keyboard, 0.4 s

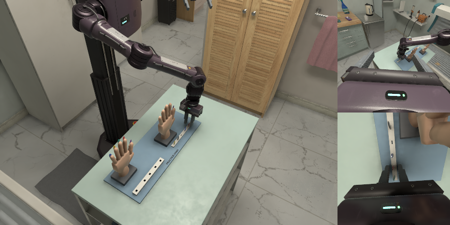R 103 1058 965, -9 98 -15, -84 0 54, 24. L 151 588 1317, 22 41 -89, -96 -5 -26, 110. Base. Camera 1107, 0 71 70, 100 0 0

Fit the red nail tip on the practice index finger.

R> x24
